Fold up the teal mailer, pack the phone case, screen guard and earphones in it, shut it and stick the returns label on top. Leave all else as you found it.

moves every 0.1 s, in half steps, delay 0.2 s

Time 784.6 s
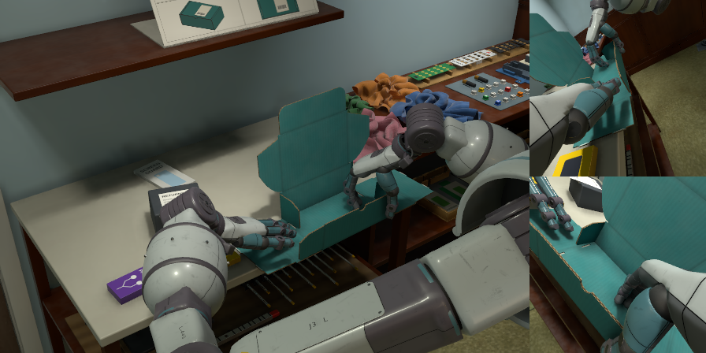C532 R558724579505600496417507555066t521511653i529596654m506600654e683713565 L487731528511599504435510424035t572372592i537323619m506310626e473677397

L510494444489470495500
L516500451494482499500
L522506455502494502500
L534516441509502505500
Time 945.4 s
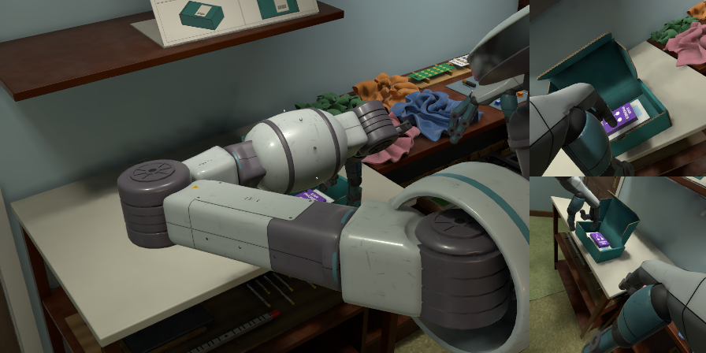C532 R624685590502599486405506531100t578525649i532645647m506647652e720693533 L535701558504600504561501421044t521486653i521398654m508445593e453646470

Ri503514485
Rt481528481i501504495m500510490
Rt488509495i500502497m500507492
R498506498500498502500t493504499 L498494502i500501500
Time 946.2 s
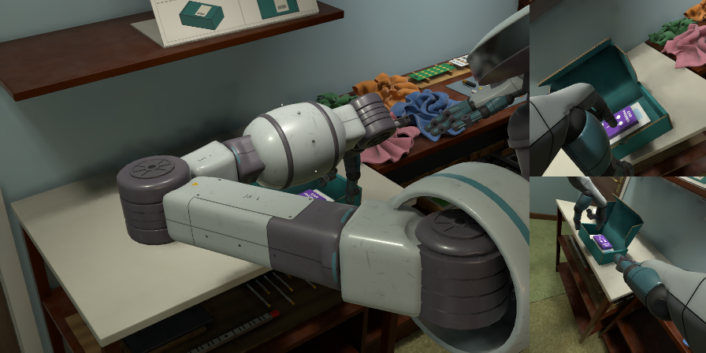C532 R621692588497599488402500522034t573628592i537674624m506689626e718699529 L534694562503600501557499418043t521486653i521399654m508445593e453642471

R457582480507470521500 L490420544490518503500t500498500i500502500m500500501e511444521
R453580478507470521500t500501499 L490422542490516503500t501494500i501506500m500500499e515450524
R449580479507472521500 L490422544490516503500t500501500i500497500m500500501e517450524
R447578481507472521500 L490424544490518503500i500499500e517454522
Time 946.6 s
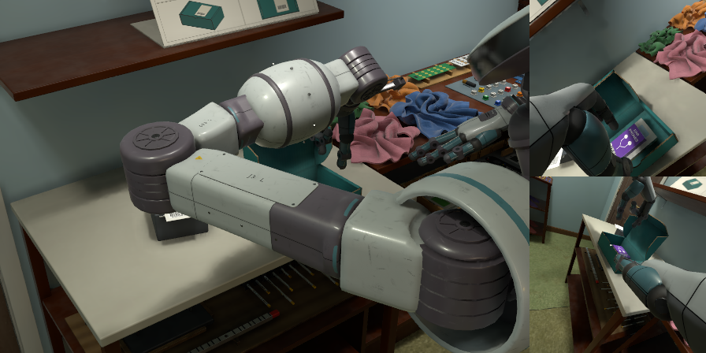C532 R611710584484598491401484499034t573628592i537674624m506689626e712713520 L531677571500600493546494411035t522480653i522405654m509445592e455630476

R440576478507472519500 L486426546492516503500t499501500e519454522
R432572475506476517500 L481434549492514501500
R422560472506484511500e448540487 L470450559492510499500
R415550469503490506500e446538491 L459472568494506497500
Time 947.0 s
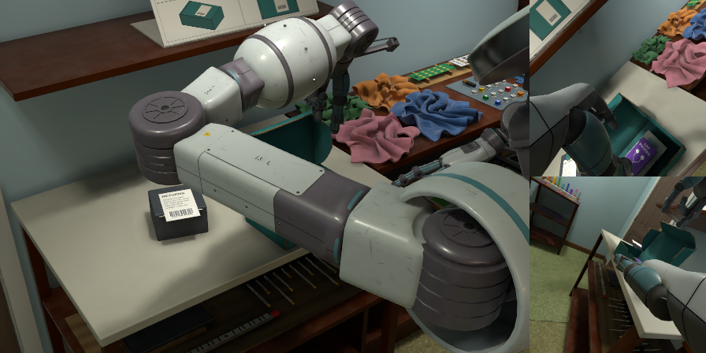C532 R597726579471595491407470478033t573628592i537674624m506689626e702723514 L529661581496599486535488407035t521480653i522404654m509445592e460620481

R413538468 L454490573495502497500
R418530473500500502500 L452500573495500497500
R434518489 L453518569495500497500e522508525
R456506504 L456530561497500496500
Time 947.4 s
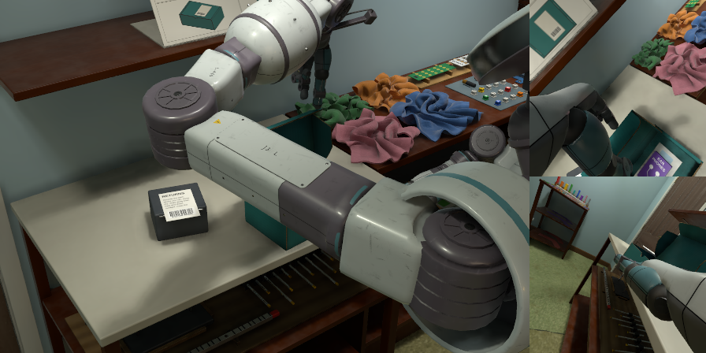C532 R581734573470595491409468473033t573628592i537674624m506689626e694728513 L520657594498598481532483407035t521480653i522404654m509445592e463619485

R479500507 L473526538500498498500
L490512514
hold
hold
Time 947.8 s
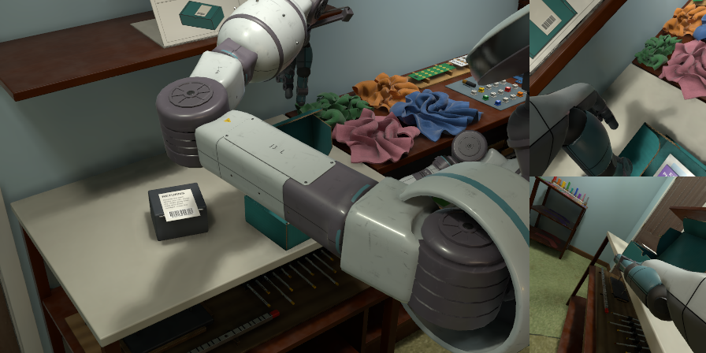C532 R573736573469595491409468474033t573628592i537674624m506689626e687731515 L513662604501598478532479408035t521480653i522404654m509445593e468621491

hold
hold
L498504502
hold
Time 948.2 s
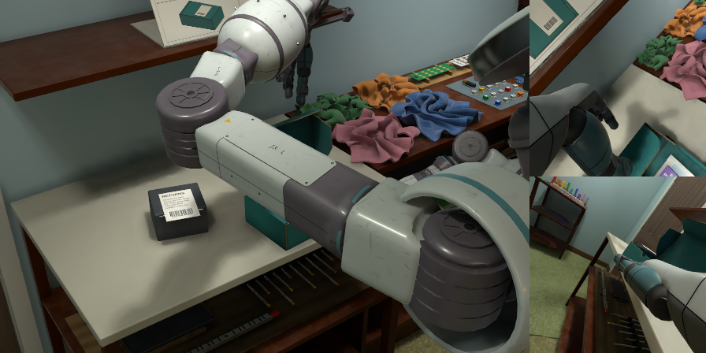C532 R573736573469595491409468474033t573628592i537674624m506689626e687731515 L513662604500598479533480408035t521480653i522404654m509445593e468621490

hold
hold
R498502500 L495524507489500491500
R498502502 L489548512477500483500t500498500i499501500
R497502505 L489556512475500481500t501496500i500503500
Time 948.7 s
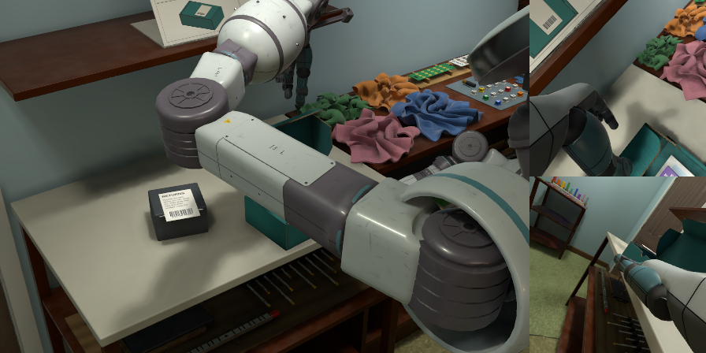C532 R573736573469595491409468474033t573628592i537674624m506689626e687731515 L513662604501598478532479408035t521480653i522404654m509445593e469622491

L495546507480500485500t501489499i501510499m500500498
R498500500 L504530499487500492500t500497500i500502500m500500501
R498498500 L507520493492500497500t500497500i500503500m500500501
L509516493494500499500t500497499i500503500m500500501
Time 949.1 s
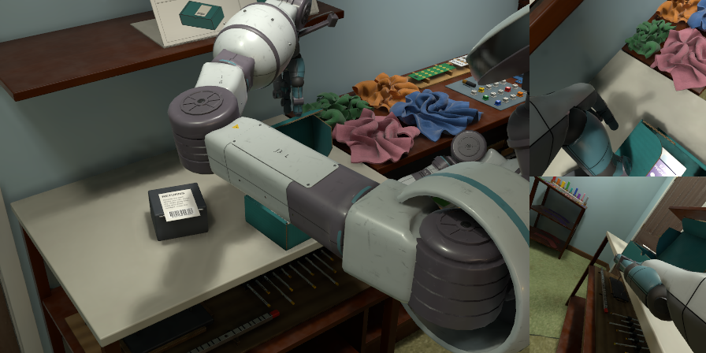C532 R572736574469595491409468474033t573628592i537674624m506689626e686731516 L512673606513592462529460413027t522475653i522409654m509445592e473629496

R498500502 L509516493t501486498i502514498m500500496e500500500
R496502503 L511512490502500502500t503474494i504525494
R496500503 L512506486511500505500t503470492i504527492m500500496
R498500502 L517506479517500506500t504471491i504524492m500500496
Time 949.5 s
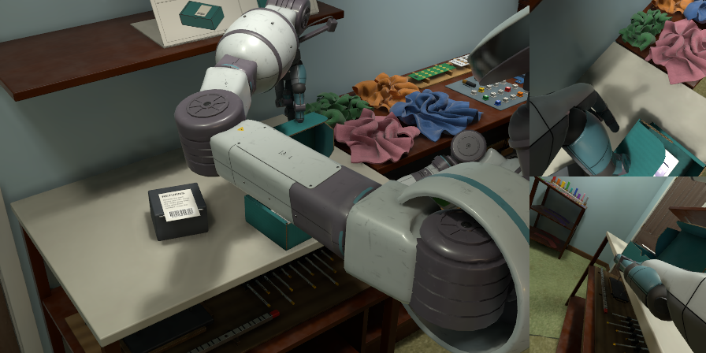C532 R572736574469595491409468474033t573628592i537674624m506689626e686731516 L514675604514590458528456415022t521472653i522413654m509445592e474629497

R498500502 L520504473519500505500t502482494i502514495
L522504469519500505500t501492498i501506499m500500499
L523506464519500505500t499504501i499495502m500500503
L525512462525500507500t499516504i498484504m500500503
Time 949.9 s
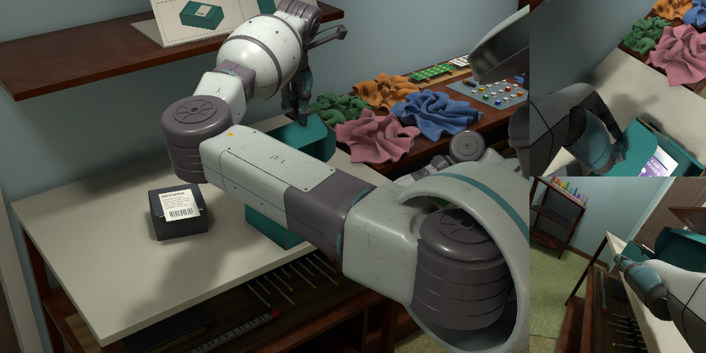C532 R571736574469595491409467474033t573628592i537674624m506689626e685731516 L518676599510595469530468410000t523454650i525430651m509445586e466630489

L527520460532500510500t498512503i498488503m500500503e456514447
L527524458534500511500t499514503i498486503m500500503
L527520458536500513500t499507501i499495501
L527526462536498513500t499509501i499493501m500500503
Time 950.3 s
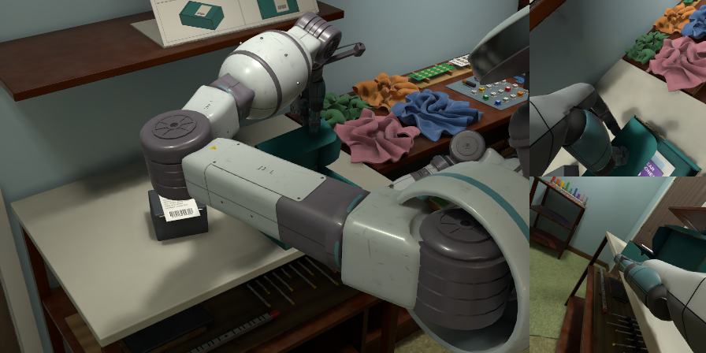C532 R572736574469595491409467474033t573628592i537674624m506689626e686731516 L522678593505599486532485406014t522466653i523417654m509445589e460632482

L527530464536498511500t500504500i500499500
L528534466534496511500t500503500i500499499
L524532470532496512500i500502499e494536483
L518522481521498507500t501499500i500503499
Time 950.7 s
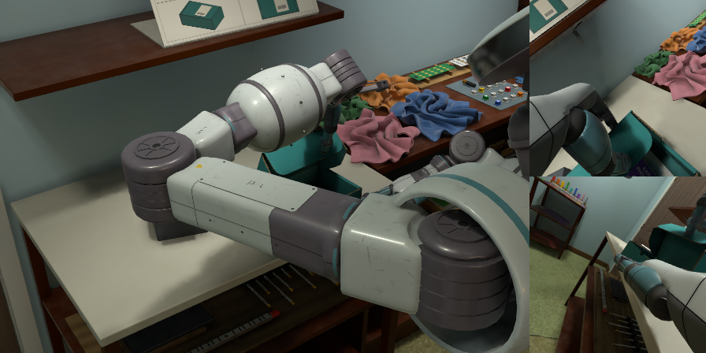C532 R571736574469595491409467474033t573628592i537674624m506689626e686731516 L528683585494599516533517407027t521475654i522409656m509446593e454640473

L507510493t501492499i501508499m500500499
Lt501491499i501509499m500500498
Lm500500497
hold
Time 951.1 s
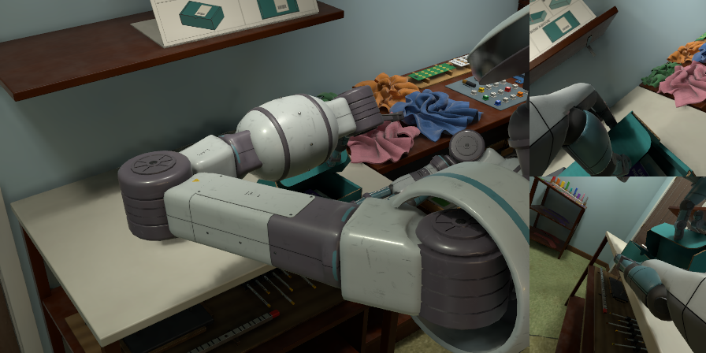C532 R571736574469595491409468474033t573628592i537674624m506689626e685731516 L530687582490596528534529411027t521475654i522409655m509446593e453643471

Lm500500498
R502500502
R532498510500498500500
R568494521e538486497 Lm500500499
